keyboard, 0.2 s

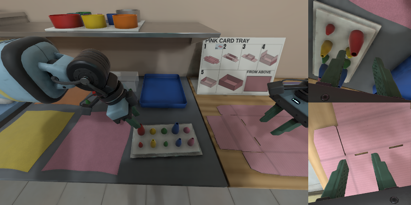R 375 281 186, -1 100 1, 2 -1 100, 38. L -64 300 223, 35 94 6, -16 -1 99, 43. Base. Head 2 44. Camera 393, 0 70 72, 100 0 0

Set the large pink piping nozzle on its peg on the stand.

L> a8 r3 w12 q7
